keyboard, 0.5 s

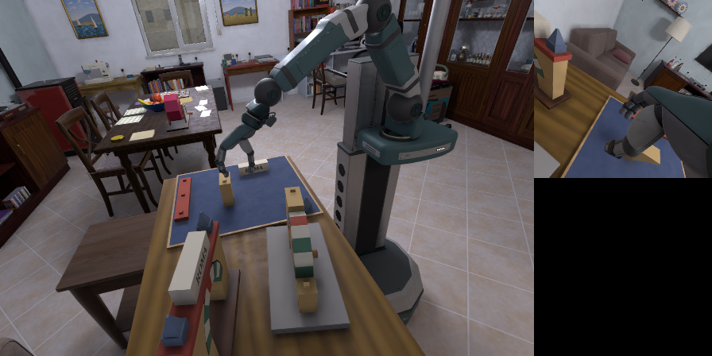R -121 379 659, 2 98 -17, -99 -1 -13, 56, tips 15 11 124, 21 82 126, 4 83 125. Base. Camera 589, -5 53 85, 100 9 0

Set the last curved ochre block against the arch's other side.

> x1 B -114 1 -0.8
